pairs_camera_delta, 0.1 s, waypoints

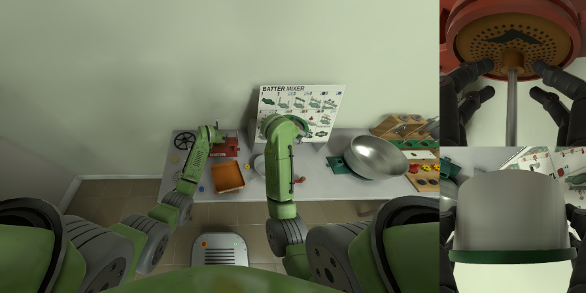R 303 -70 642, 53 -8 84, -72 -57 40, 112, tips 19 -65 149, 18 63 148, -18 69 146, -18 -70 145. L -11 -60 881, 19 -3 98, -95 -24 18, 42, tips 18 29 146, 18 -29 146, -18 -30 146, -18 30 146. Base. Head 0 55. Camera 813, 0 -58 -82

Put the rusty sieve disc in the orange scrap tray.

R: position x=+0 y=+0 z=-1 grip=-14 thumb thumb_x=-1 thumb_y=+34 thumb_z=+2 index index_x=+1 index_y=-58 index_z=-5 middle middle_x=+1 middle_y=-26 middle_z=+6 ring ring_x=+1 ring_y=+27 ring_z=+5 | L: position x=+0 y=+0 z=+0 rotation rx=-0.2 ry=-0.6 rz=-0.1 grip=-25 thumb thumb_x=+0 thumb_y=-13 thumb_z=+0 index index_x=+0 index_y=+14 index_z=+0 middle middle_x=+0 middle_y=+13 middle_z=+0 ring ring_x=+0 ring_y=-14 ring_z=+0 | base forward=+0 left=+0 turn_left=+0.0 | head pan=+0.1 tilt=+0.0
